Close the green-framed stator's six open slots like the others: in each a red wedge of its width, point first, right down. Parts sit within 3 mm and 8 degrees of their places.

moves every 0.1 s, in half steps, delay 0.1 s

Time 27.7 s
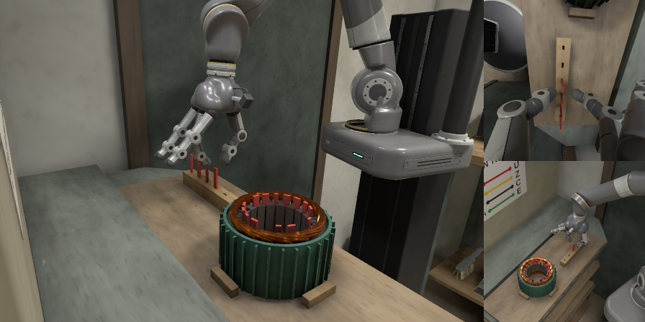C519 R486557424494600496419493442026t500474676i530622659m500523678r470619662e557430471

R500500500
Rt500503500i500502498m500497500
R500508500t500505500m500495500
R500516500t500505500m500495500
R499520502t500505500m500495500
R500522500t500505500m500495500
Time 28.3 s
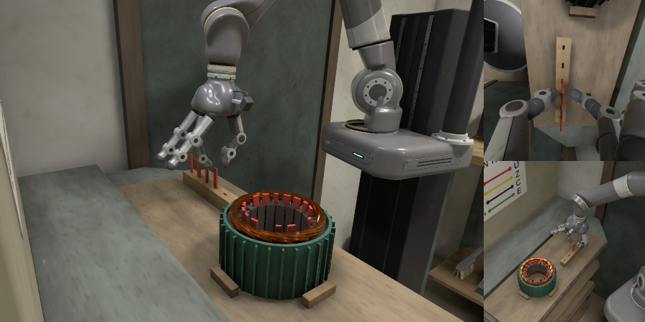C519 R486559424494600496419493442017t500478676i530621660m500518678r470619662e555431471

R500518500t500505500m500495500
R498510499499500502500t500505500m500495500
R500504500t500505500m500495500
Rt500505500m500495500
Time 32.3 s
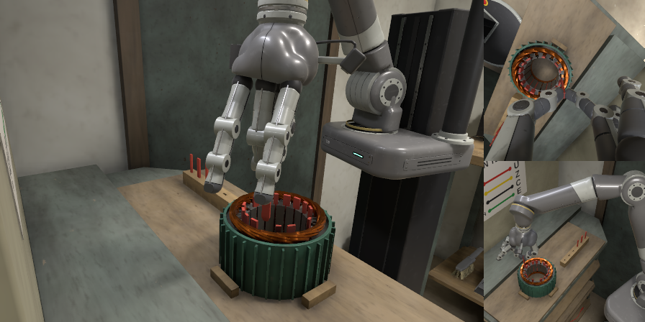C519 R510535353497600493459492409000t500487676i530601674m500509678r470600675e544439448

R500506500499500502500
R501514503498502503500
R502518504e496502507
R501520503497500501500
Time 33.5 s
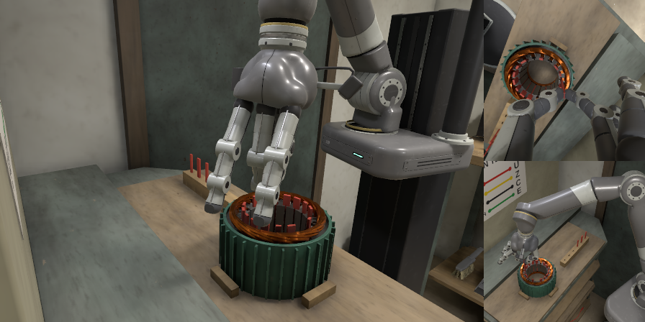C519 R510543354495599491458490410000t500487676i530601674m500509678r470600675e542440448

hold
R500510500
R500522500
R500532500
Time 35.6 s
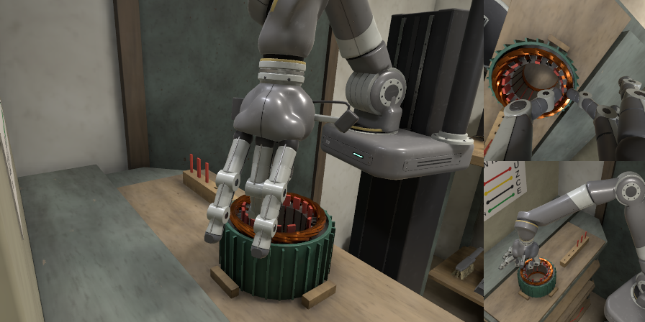C519 R510552354494599491458489410013t500481676i530606671m500517678r470606671e540442446

R503484507i500513491r500516488
R504486512i500511491r500511491
R507494516i500510492
R509502517i500505496r500505496
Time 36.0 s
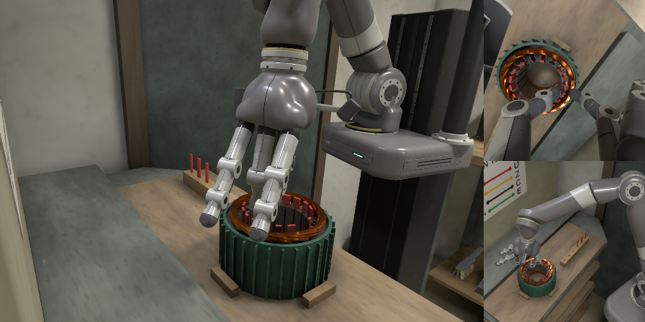C519 R511549356494599491458489410015t500480676i530619662m500518678r470619662e542440448

R506514513
R502524508i500503497r500505496
R500524504i500502498r500502498
R500516500
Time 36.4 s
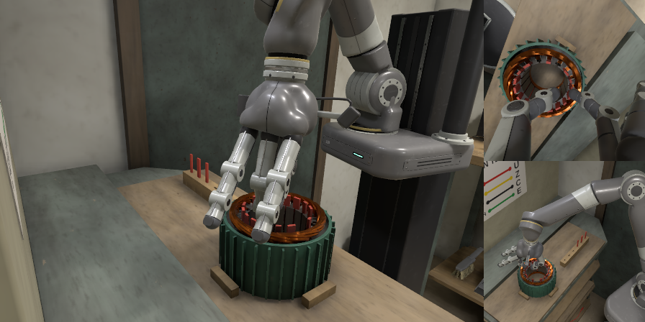C519 R512553358494599491458489410015t500479676i530623658m500518678r470624657e542440449

Rr500501499
Rr500503497
Rm500501501
hold
R501502503t500495500m500506501
R501490503m500508501
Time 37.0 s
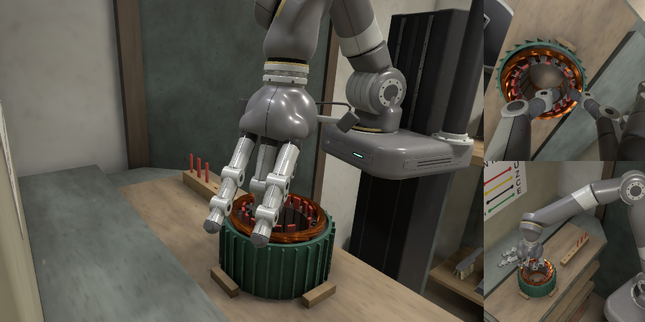C519 R512554358494599490458489410017t500479676i530624657m500518678r470622659e542440449

R499476506t500496500m500508501
R491466523503502499500m500502500
R481466543501504498500
R471478564500510500500m500498499e523480544
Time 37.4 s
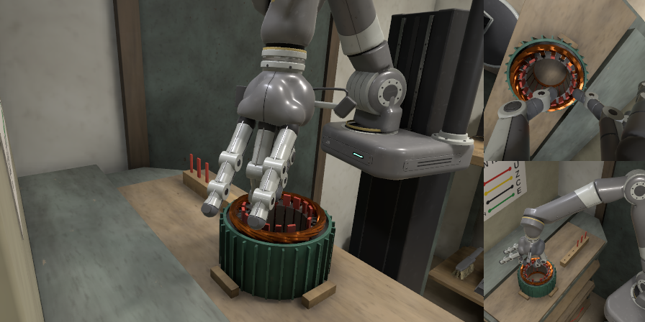C519 R510548363495599491457490410026t500475676i530624657m500525678r470622659e545437453

R464492583500516500500
R461500593501520498500m500499500
R458502596502522497500
R457504598501522498500
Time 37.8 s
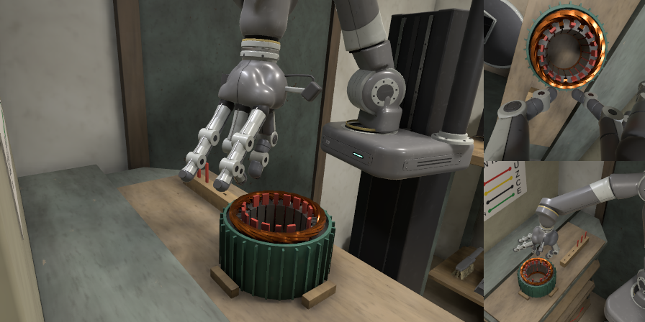C519 R501547383494599492444490418025t500475676i530624657m500523678r470622659e552432462

R457504598501522498500
R460504597503522499500
R457504598503522499500
R457502598501522498500
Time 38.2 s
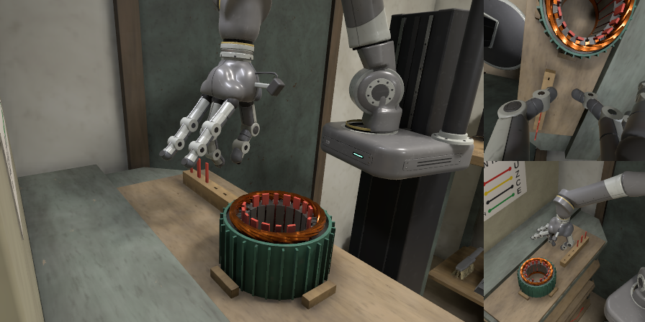C519 R493548402493600493433491427025t500475676i530624657m500523678r470622659e558430467

R458502596501522498500
R461506593503520499500e500500523
R463512585503518499500
R472524567501512498500
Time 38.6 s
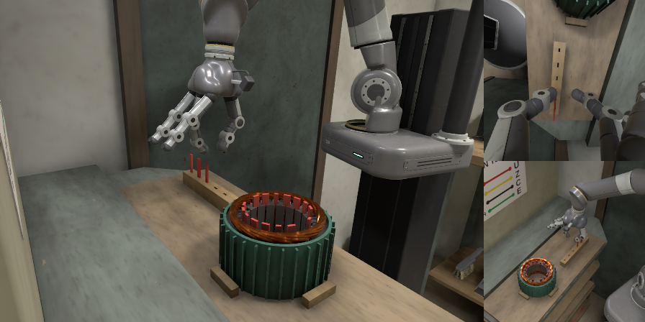C519 R484549423493600495422492438025t500475676i530624657m500523678r470622659e561429472

R479534546501506498500
R488534523502502501500
R498528508
R502514501
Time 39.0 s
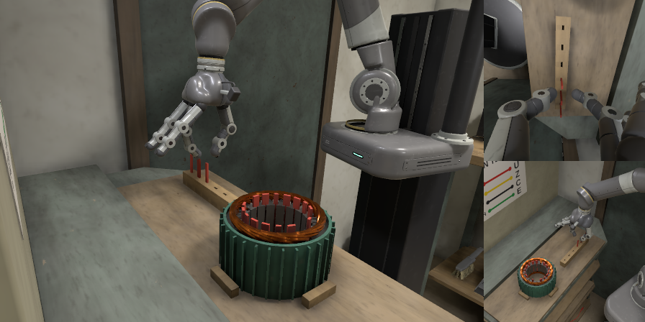C519 R480556432494600495419492442025t500475676i530624657m500523678r470622659e555431475

R500504500
hold
hold
R500508500t500504500m500495500r500502498
R500518500t500505500
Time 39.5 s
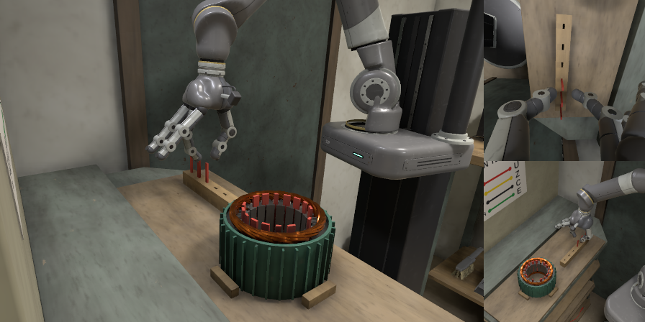C519 R480557432494600495419492442025t500475676i530624657m500523678r470622659e555431475

R500524500t500505500m500495500
R500522500t500505500m500495500
R500514500t500505500m500495500
R502508501t500505500m500494500
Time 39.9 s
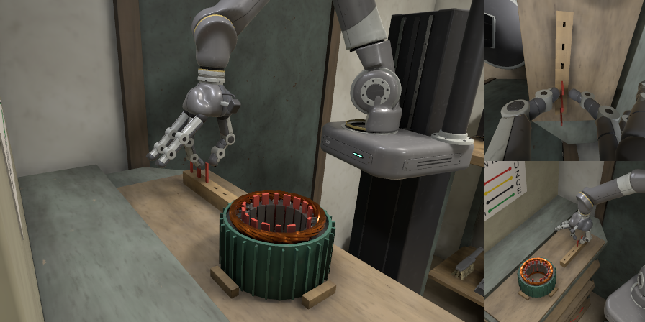C519 R480561432494600495419492442014t500480676i530624657m500518678r470621660e552433476

Rt500505500m500494500
R500502500t500505500m500494500
Rt500505500m500494500
Rt500501500m500498499
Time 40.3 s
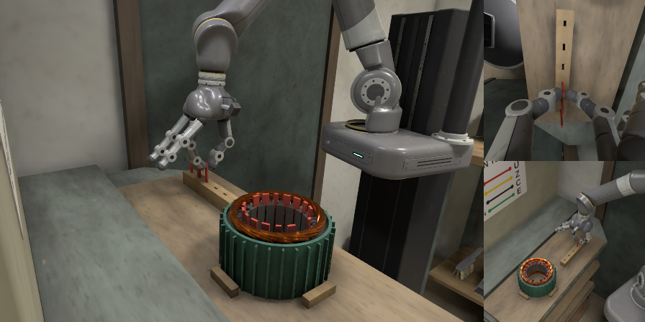C519 R480563432494600495419492442002t500486676i530624657m500511679r470621660e551433476

Rt500503498i500498502m500493496r500502498
Rt500507497i500493506m500488494r500498501
Rt500509496m500485493r500494505
Ri500492506m500486494r500493505
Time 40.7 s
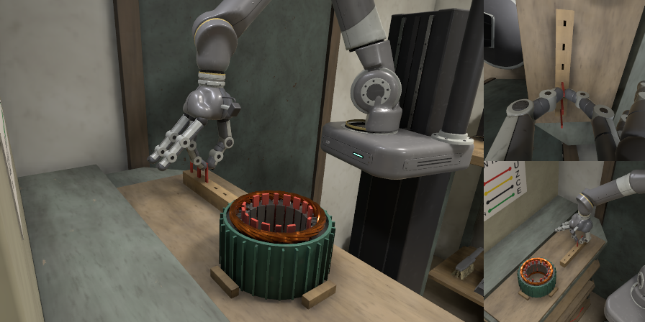C519 R480563432494600495419492442000t500487676i530621661m500509678r470618663e551433476

R500498500t500509496i500492506m500486494r500494504
R500486500i500492506r500496503
R500470500i500492505r500499500
R501448498i500492505
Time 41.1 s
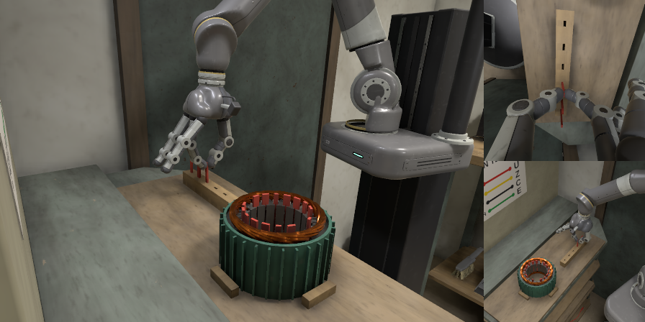C519 R480560432494600495419492442000t500487675i530611668m500509678r470607671e554432475

R501432498500502500500i500492505r500501499
R506428494500506500500i500492505r500495503
R511434486501508498500r500493504
R516442473501514498500
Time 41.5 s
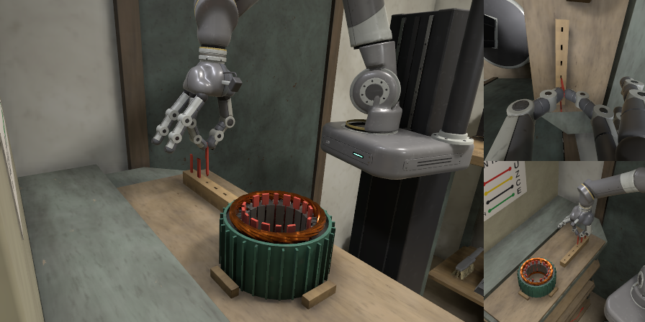C519 R481546431493600496417492444000t500487675i530601674m500509678r470606671e564428472

R525452462500520500500
R534462451500522500500r500496502
R542472441499524497500
R549484429499528497500
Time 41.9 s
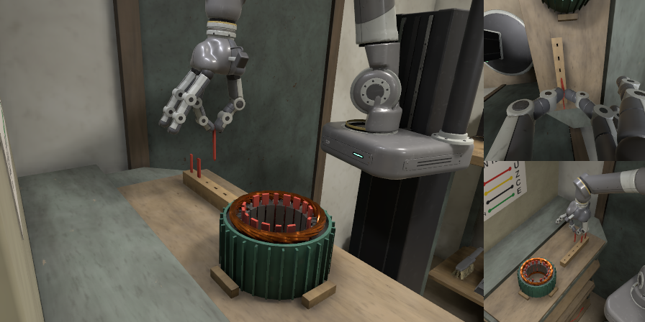C519 R488536421492600497410492457000t500487675i530599675m500509678r470600674e572426467

R555492421500530500500
R560498415500530500500r500498501
R560502415498530499500
R559502414498532499500
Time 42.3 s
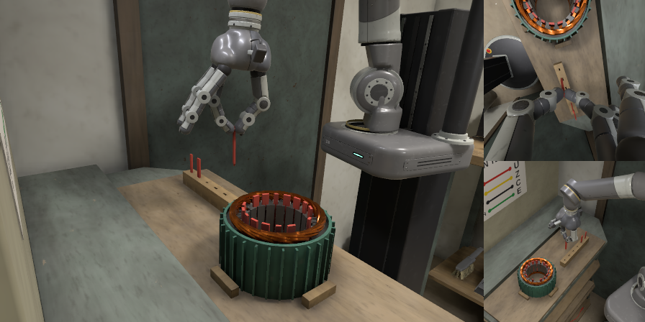C519 R499534406492600499403492477000t500487675i530599675m500509678r470598675e574426464

R559502414500532500500
R560502412500532500500e463508487
R559502414498532499500e456510483
R557502417498530499500
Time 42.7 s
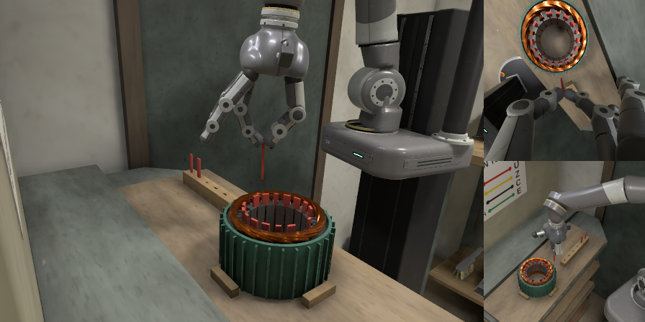C519 R512535387492600501400492501000t500487675i530599675m500509678r470597676e569427461

R557502420498528499500
R551502430498522499500
R540500445498514499500
R526500460
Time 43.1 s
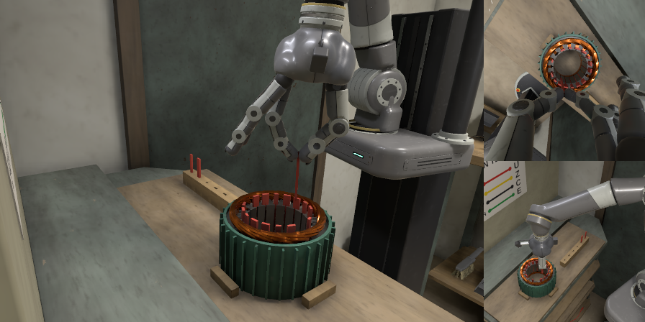C519 R525535368493600502403492523000t500487675i530599675m500509678r470597676e559431453

R516500473
R510500487
hold
hold
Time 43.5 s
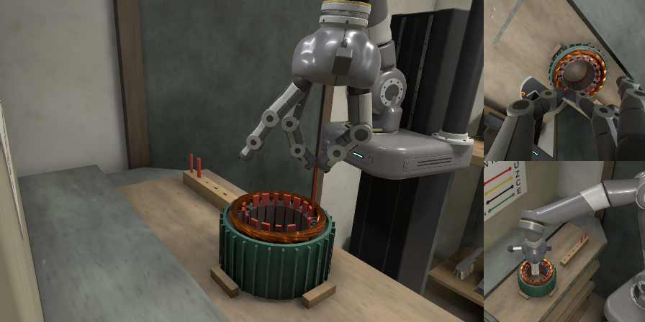C519 R529535363493600502403493525000t500487675i530599675m500509678r470597676e558432451

hold
R502508501501500503500
R503514499503500507500
R503518499503500507500
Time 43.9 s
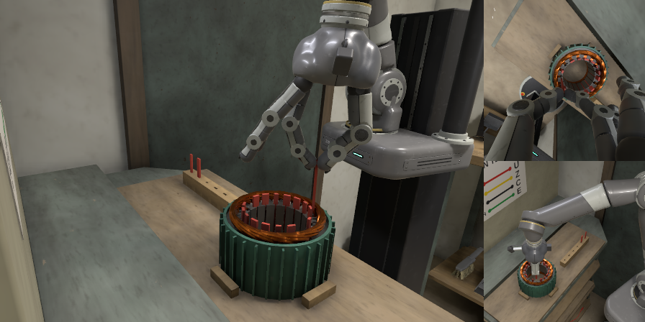C519 R529536363492600502403492525000t500487675i530599675m500509678r470597676e558432451

R502520501
R501520503
R500516500499500502500
R500514500
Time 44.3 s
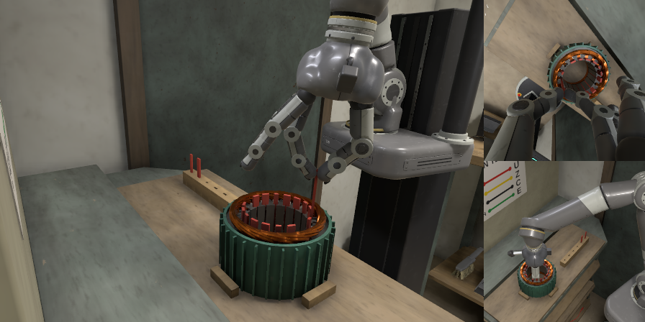C519 R529541363489599503404489525000t500487675i530599675m500509678r470597676e557433449

R500510500
R500508500
R500506500
hold
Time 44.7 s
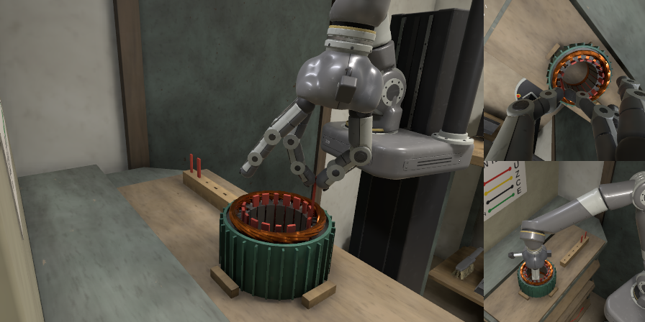C519 R529543363489599503404488525000t500487675i530599675m500509678r470597676e556433448

hold
hold
R500508500
R500520500
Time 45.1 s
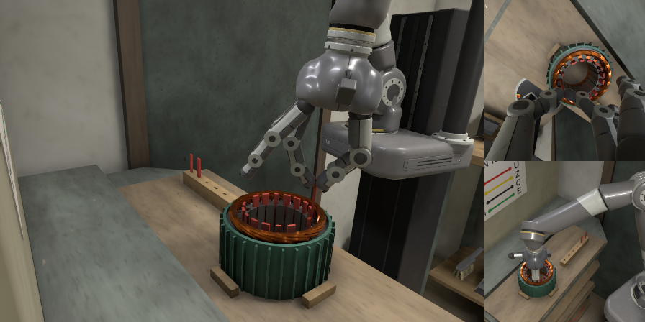C519 R529544363489599503404488525000t500487675i530599675m500509678r470597676e556433448

R500528500e481510493
R500532500
R499530502
R502524501
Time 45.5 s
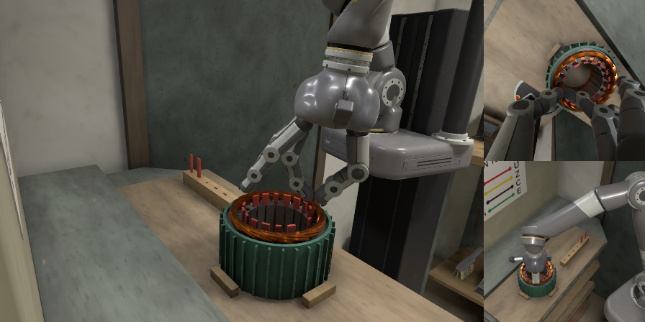C519 R529550363489599503404488525000t500487675i530599675m500509678r470597676e553435447

R502516501
R499508502
hold
R500500500
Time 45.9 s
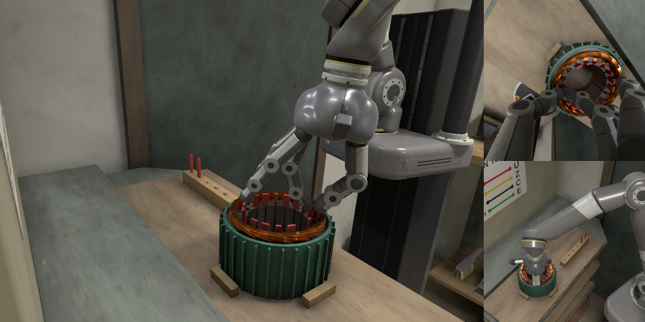C519 R529553363489599503404488525000t500487675i530599675m500509678r470597676e551436446

hold
hold
R499498502t500507497m500490496
Rt500502499m500496499
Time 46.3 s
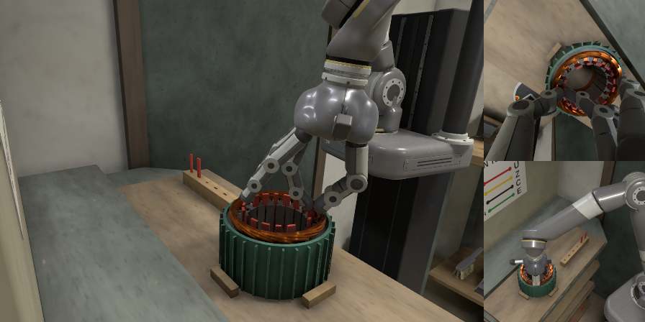C519 R529553363489599503404488525000t500487675i530599675m500509678r470597676e551436446

R500498500t500499500m500501500
R500498500t500498500m500502500
R500496500t500497500m500503500
R500496500t500496500m500504500
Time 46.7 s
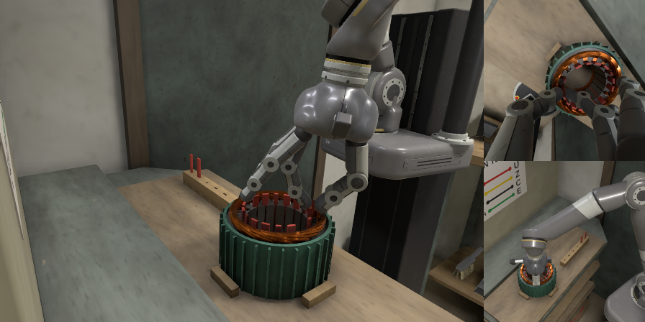C519 R529552363489599503404488525004t500485676i530599675m500512678r470597676e552435446

R500492500t500494500i500512492m500507500r500513492
R497486501t500496500i500519488r500520488
R493482503i500519487r500520487
R489486503t500499500i500513490r500514489
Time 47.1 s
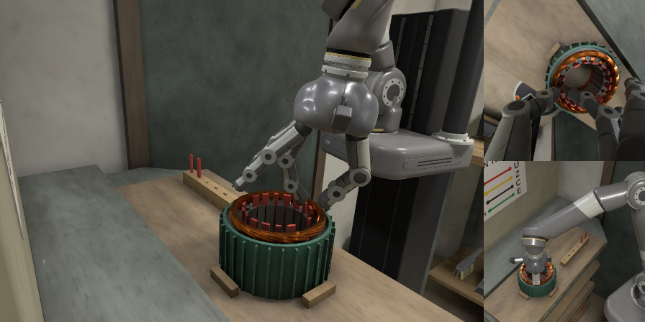C519 R528550363488599503404488525014t500480676i530614666m500518678r470612667e552435446

R485494502r500509493
R482502503i500505496r500506495
R485516505i500505496r500504497
R492524505i500505496
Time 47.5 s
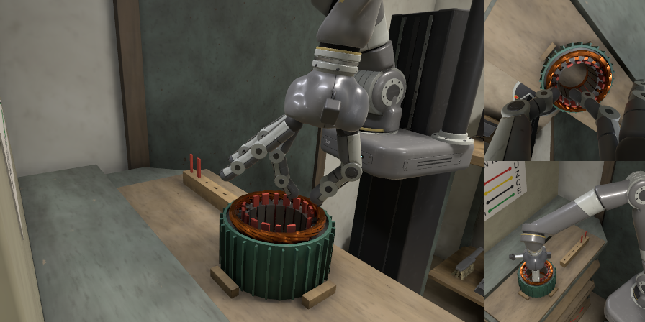C519 R525550364489599503404488525016t500480676i530622660m500519678r470624657e552435447

R497524501i500503497
R498516499
R500508500
R499508502t500498501
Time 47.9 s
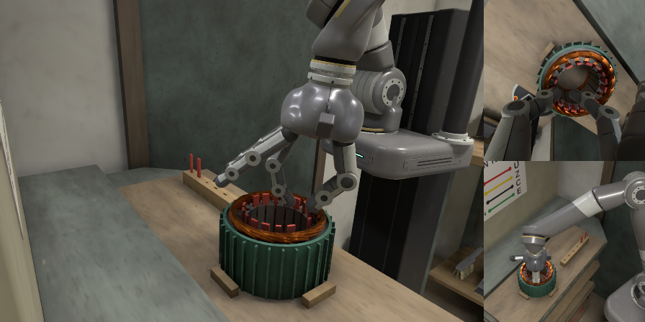C519 R525553364489599503404489525014t500482674i530624657m500519678r470625657e550436446

Rt500497502
hold
Rt500496503
hold
R499506502502500501500t500491503m500503500
R498496503t500488502m500504500
R496484507t500488502
